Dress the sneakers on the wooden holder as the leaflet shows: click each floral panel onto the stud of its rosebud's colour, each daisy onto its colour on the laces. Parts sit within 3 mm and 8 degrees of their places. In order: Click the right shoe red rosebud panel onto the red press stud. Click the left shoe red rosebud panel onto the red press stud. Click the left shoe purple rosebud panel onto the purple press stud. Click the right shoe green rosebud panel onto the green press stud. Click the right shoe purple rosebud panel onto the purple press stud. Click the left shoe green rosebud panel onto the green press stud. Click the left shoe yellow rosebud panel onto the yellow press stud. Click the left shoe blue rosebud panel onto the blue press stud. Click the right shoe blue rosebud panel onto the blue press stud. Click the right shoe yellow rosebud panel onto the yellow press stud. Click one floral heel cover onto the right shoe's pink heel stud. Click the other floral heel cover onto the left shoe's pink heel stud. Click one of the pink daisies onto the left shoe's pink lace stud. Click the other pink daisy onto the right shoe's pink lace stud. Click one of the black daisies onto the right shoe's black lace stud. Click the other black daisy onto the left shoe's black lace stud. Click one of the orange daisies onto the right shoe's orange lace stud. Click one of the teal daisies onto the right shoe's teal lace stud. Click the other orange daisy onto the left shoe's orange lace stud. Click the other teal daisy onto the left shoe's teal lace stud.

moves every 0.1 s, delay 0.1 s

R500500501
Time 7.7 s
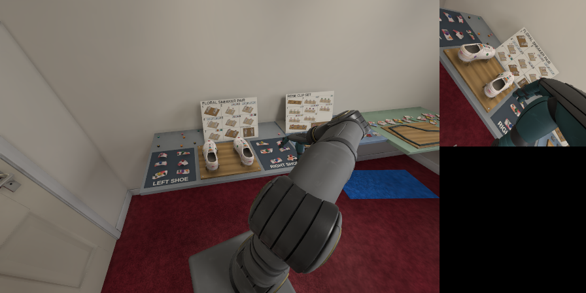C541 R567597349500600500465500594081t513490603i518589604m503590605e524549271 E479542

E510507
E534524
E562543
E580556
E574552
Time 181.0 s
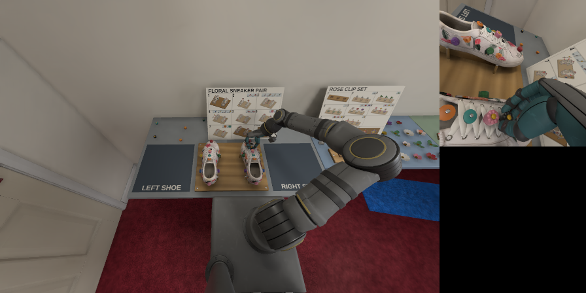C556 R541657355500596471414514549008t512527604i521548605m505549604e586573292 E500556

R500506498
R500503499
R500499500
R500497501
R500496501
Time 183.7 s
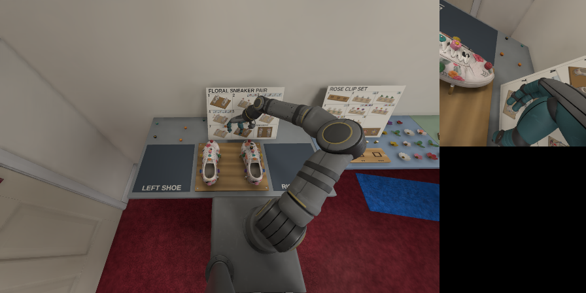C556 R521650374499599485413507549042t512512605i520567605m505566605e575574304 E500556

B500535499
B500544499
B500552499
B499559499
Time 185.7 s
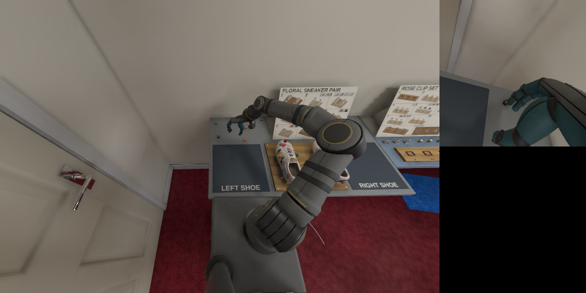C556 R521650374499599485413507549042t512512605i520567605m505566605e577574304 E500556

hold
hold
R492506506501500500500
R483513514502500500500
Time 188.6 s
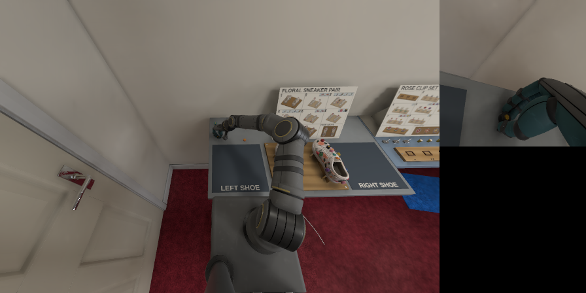C556 R498681392500600500420500560012t512526605i520551606m505550606e557591323 E500556

Rt501508498i499497499m500499499
Rt501513496i499494498m500497498
Rt501514496m500496498
Rt501511496
R501498500t501510497
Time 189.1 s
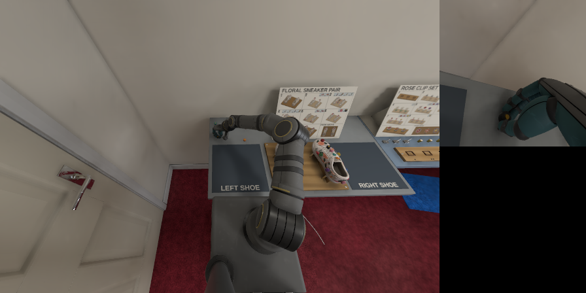C556 R498681392500600500420500560010t512527605i520551606m506550605e557591323 E500556

R502489499
R506479498499500500500t501507498i499495498m499497498
R518473494498499500500
R534473488497499500500
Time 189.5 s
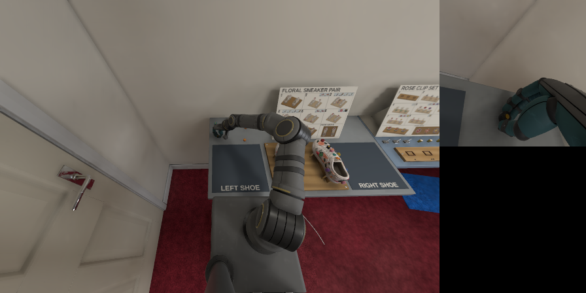C556 R499677391500600500420500561010t512527605i520551605m505550605e559588322 E500556

R552473481496498500500i499496499m500498499
R566473476495498500500t501508498
R574471473493497501500t501509497i499495498m500497499
R577471472492497501500t501510497i499494498
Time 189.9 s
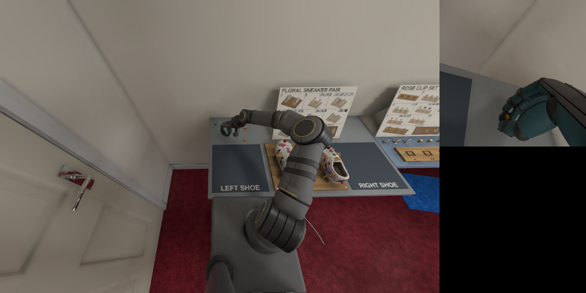C556 R516668385500600496419502559011t512527605i520551606m505550605e573581312 E500556

R578470472491496501500
R578470472491496500500e534493461
R577470472491496500500e529495463
R577470472492496500500
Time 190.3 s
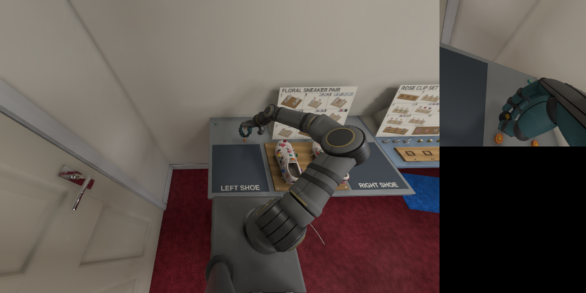C556 R542658375500599487417507555010t512528604i520551605m505550605e585578299 E500556

R577470472492497500500
R578470472492497500500
R578472472492497500500
R574476472493497501500
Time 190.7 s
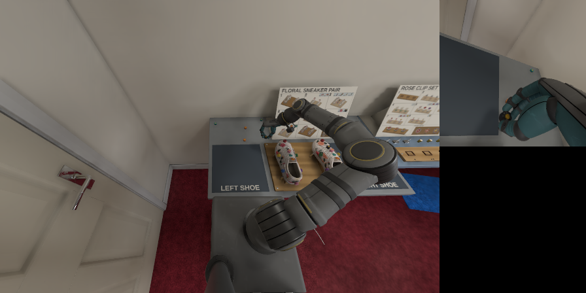C556 R564649367500598480415511552010t512528604i520551605m505550605e590577291 E500556

R560489477494498500500
R541503483
R522515490497499500500
R511519495498499500500
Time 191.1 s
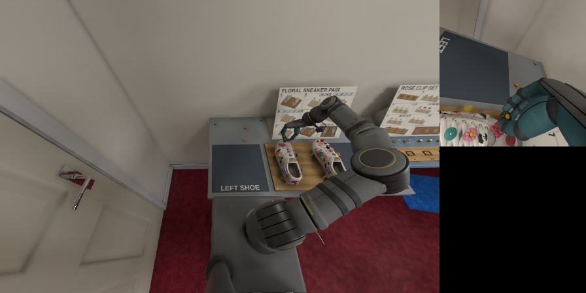C556 R587645358500596473414514549010t512528604i520551605m505550605e593579286 E500556

R504515498
hold
hold
hold
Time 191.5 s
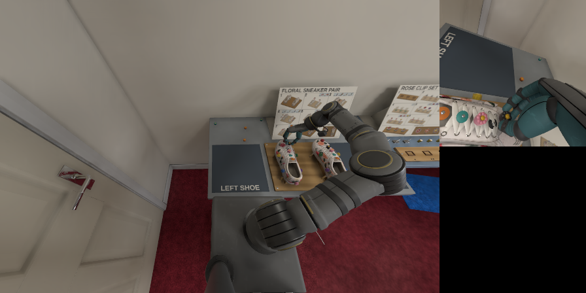C556 R588649357500596472413514548010t512528604i520551605m505550605e594581287 E500556

R500500500
hold
hold
hold
R499500500
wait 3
R501506499500498501500
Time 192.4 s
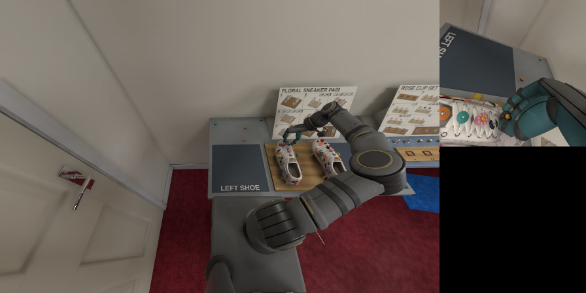C556 R588650357500596472413515548010t512528604i520551605m505550605e594581287 E500556

R501513497500496501500
R501515497
R501513497
R500509498
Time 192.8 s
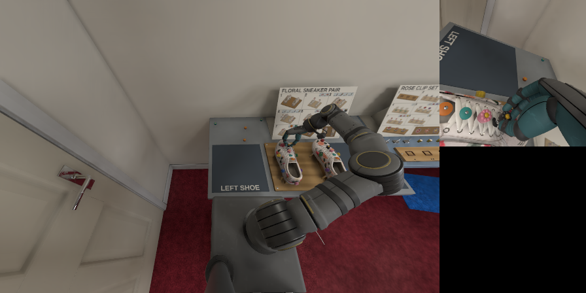C556 R589653356500596472412514545010t512528604i520551605m505550605e595583287 E500556

R500507498
R500505499
R500504499
hold
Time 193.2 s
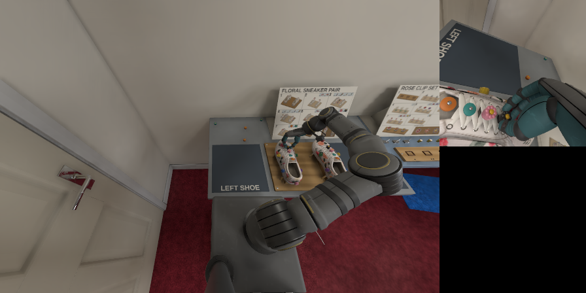C556 R589656355500596472412514545010t512528604i520551605m505550605e595584287 E500556

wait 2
R500503499t502514496i498491497m500494498
R500504499499499501500t503521492i498488495m500491496
R500506498i498487495
R500507498t503521492e503507499
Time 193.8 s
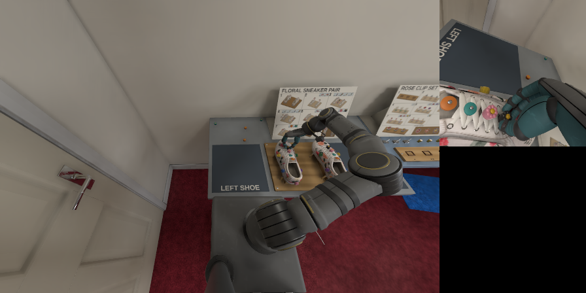C556 R589656355500596472411513545009t512528604i520550605m505548604e595584288 E500556

R500507498m500493497
R500508498
hold
R500506498
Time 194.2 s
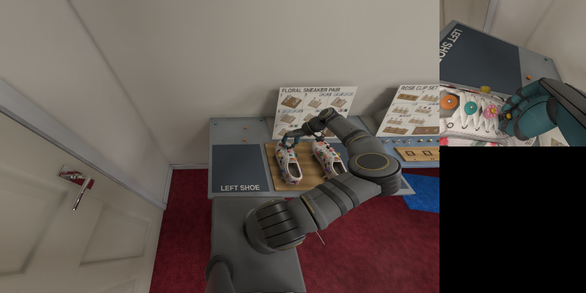C556 R589657355500596471411513544008t512528604i521549605m506548604e596585288 E500556

R500503499
R500500500
R500497500
R500496501
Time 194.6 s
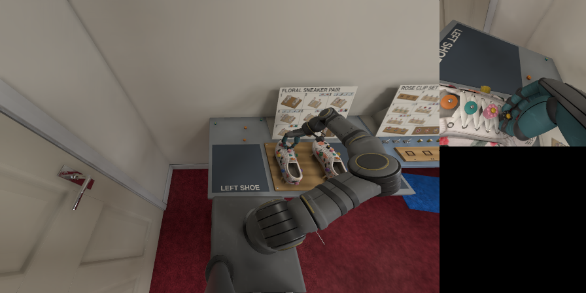C556 R589656355500596471411513544008t512528604i521549605m506548604e596585287 E500556

R500496501
hold
hold
R499496501t503516494i497491497m499494497
R499493502t501506498i499497499m500498499
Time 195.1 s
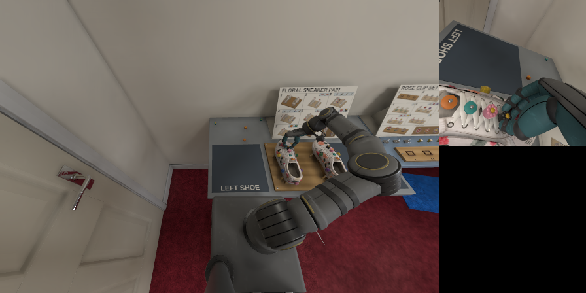C556 R589656355500596471411513544008t512528604i521550605m506549605e596585287 E500556

R498485505t500499500i500501500m500501500
R496478509t500499500
R490479515t500498500i500501500m500502500
R484488523501501499500t500494500i500506500m500507500
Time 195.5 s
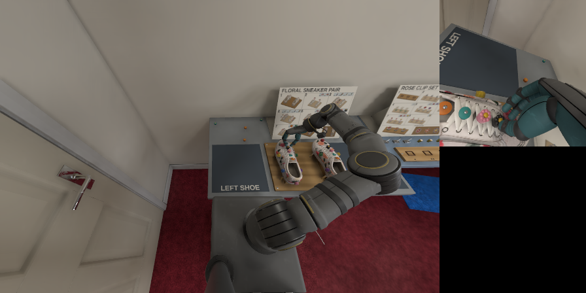C556 R588650358500596471411513544011t512527604i521551605m506550605e594583289 E500556

R472502537503506499500t500489500i500512500m500512500
R460514549507513498500t501486500i499515500m500515500
R452522556511520497500i499511500
R449525559513525496500
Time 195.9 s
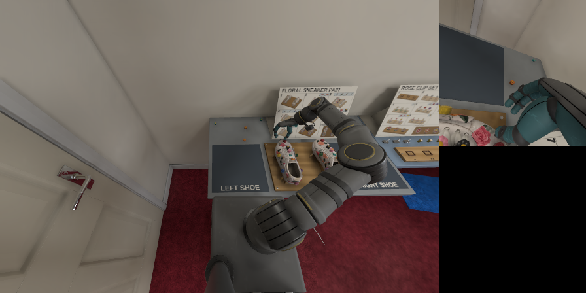C556 R576653372499597477417512555037t513515605i520565605m506564605e590584296 E500556

R448526559515528496500t500497500m500503500
R448526560515528496500
R448526560514525496500
R450525559512520497500
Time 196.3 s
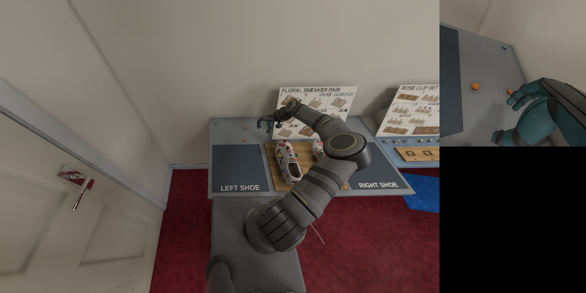C556 R561661390499600490436506577042t513512605i520567605m506567605e586584302 E500556

R456523551509513498500
R466521539
R479519524
R490517512
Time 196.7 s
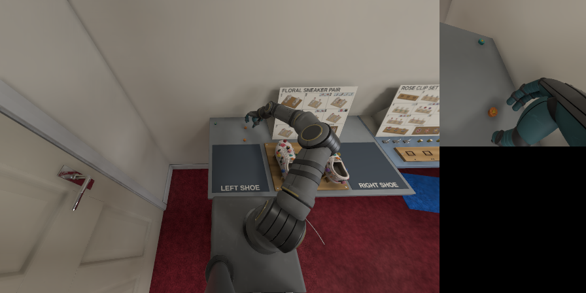C556 R546669407500600499448501585043t513512605i520567605m506567605e572590316 E500556

hold
R500506501
hold
hold
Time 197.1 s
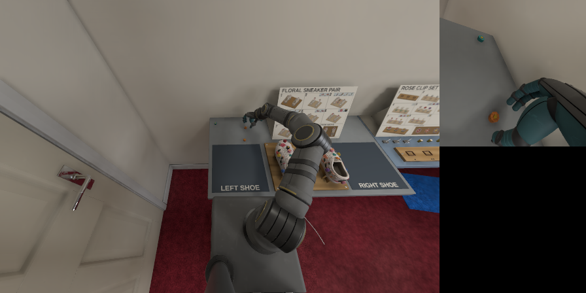C556 R545672409500600500448500586043t513512605i520567605m506567605e571592318 E500556

hold
R498505502500492500500t500504500i500497500m500498500
R495511504500484500500t500506500i500495500m500495500
R494517505500480500500
R495520505500482501500t500505500i500495500m500495500
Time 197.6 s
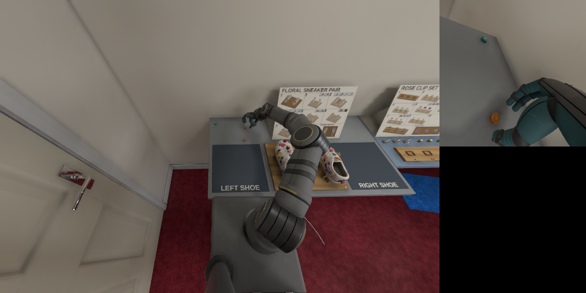C556 R544674410500600500439500580036t513515605i520563605m506564605e571599319 E500556

R497518503500488501500t500504500i500495500m500496500
R499515501t500504500m500496500
R499509500t500504500i500495500m500496500
Rt500504500i500495500m500496500
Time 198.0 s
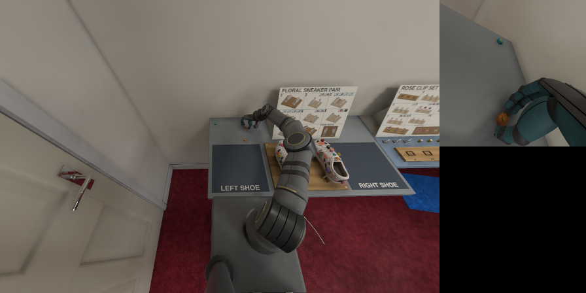C556 R543680410499600500429500571026t513520605i520558605m506559605e570606321 E500556

Rt500505500m500496500
Rt500505500i500495500m500496500
Rt500505500i500495500m500496500
Rt500505500i500495500m500496500
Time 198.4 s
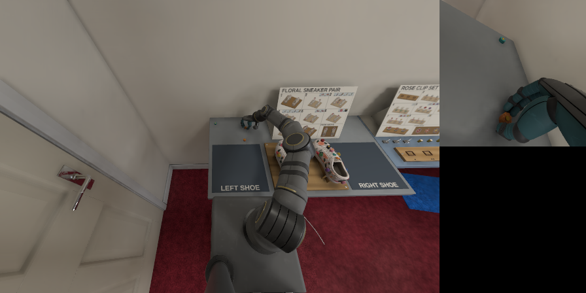C556 R543681411499600500429500571016t513525605i520553605m505554605e570607321 E500556

Rt500505500i500495500m500495500
Rt500500499i499500500m500495500
Rt500503499i499498500m500499500
Rt500508498i499497499m500499499
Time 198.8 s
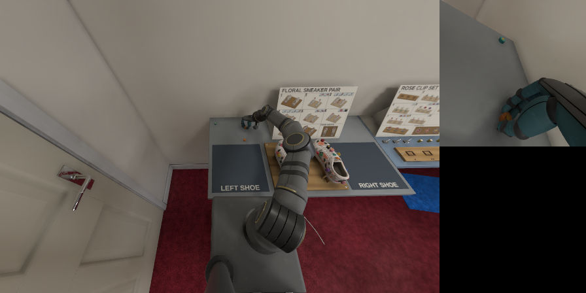C556 R543681411499600500429500571012t513526605i520550606m506551606e570607321 E500556

Rt501511497i500495498m500499498
R501498500m500498498
R502489499t501508498m500496499
R506477496
